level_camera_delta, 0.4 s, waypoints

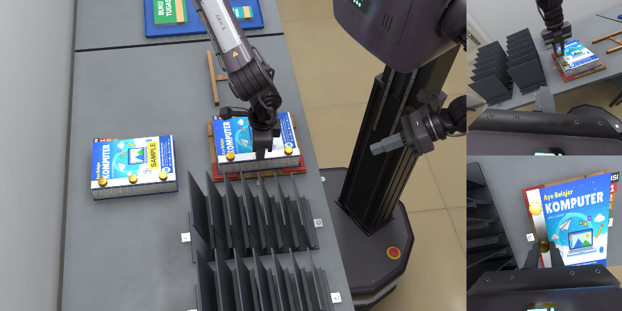R 72 1170 845, 0 100 0, -1 0 100, 21. L 335 1064 776, -86 51 -8, 12 35 93, 0. Base. Camera 1252, 0 82 58, 100 0 0

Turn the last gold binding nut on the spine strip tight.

R500500501500597500480 L500500500 B500500500
